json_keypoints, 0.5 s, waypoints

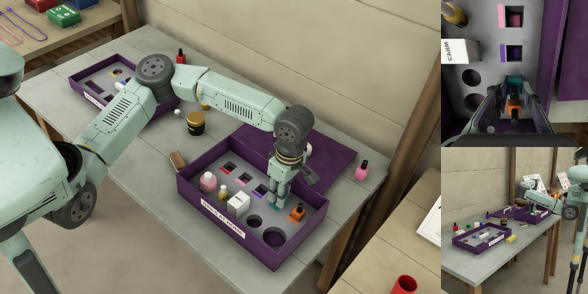R 671 -256 59, 0 0 -100, 100 5 0, 27. Base. Camera 96 -632 914, 48 51 -71, 73 -68 1
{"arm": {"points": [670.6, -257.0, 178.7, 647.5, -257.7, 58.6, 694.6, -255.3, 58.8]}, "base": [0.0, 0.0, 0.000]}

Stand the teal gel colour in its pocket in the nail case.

{"arm": {"points": [670.6, -256.5, 169.6, 650.4, -257.2, 49.5, 691.8, -255.1, 49.7]}, "base": [-0.2, -0.1, 0.000]}
